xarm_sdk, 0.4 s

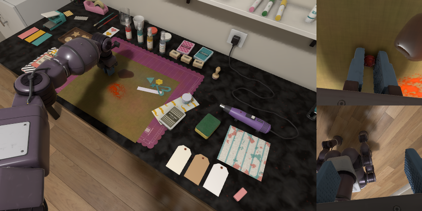R 530 -306 304, 0 0 -100, 0 -100 0, 94. L 388 900 18, -1 0 -100, 67 -74 -1, 17. Camera 486 187 726, 12 54 -83, 98 -20 1
right.set_servo_cartesian([530.4, -305.7, 303.9, -180.0, 0.0, 0.1])
right.set_gripper_position(850)
left.set_servo_cartesian([387.9, 900.2, 18.3, -179.5, 0.2, 41.9])
left.set_gripper_position(155)

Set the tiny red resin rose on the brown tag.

right.set_servo_cartesian([530.2, -306.0, 304.1, -180.0, 0.0, 0.1])
left.set_servo_cartesian([421.5, 868.1, 60.2, -180.8, 3.4, 41.4])
left.set_gripper_position(112)
